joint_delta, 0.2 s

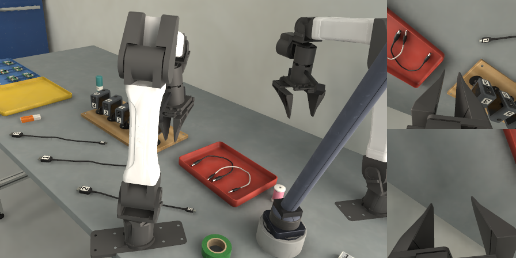R joints 16 15 85 81 91 16, 340 -212 134, -1 -3 -100, 1 100 -3, 75. L joints 21 10 101 64 83 -14, 329 187 86, 3 -14 -99, 57 81 -10, 26. Camera -471 347 563, 84 -24 -48, -23 -97 7

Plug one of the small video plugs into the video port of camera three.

L415507481528476268500
